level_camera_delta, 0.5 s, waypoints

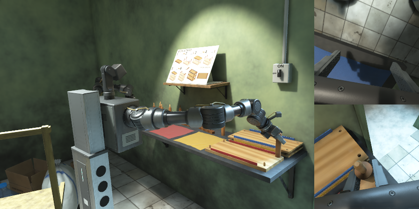R 623 453 1126, 69 71 13, 18 0 -98, 25. L -251 514 1914, 0 100 0, -71 0 70, 110. Base. Camera 1368, -1 19 98, 100 6 0

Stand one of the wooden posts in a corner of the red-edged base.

R500504500500500500475 L499500500 B500500500
